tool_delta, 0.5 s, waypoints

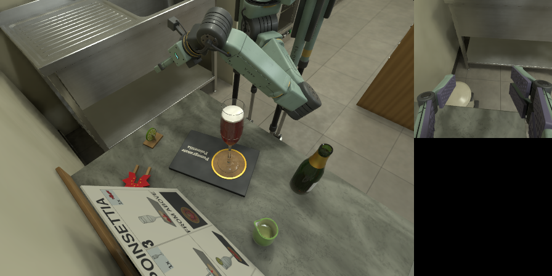R -140 395 612, -60 63 49, 63 1 77, 78. Base. Camera 1434, -3 80 60, 100 4 0

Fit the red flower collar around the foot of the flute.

R475420525482480529508 B500500500
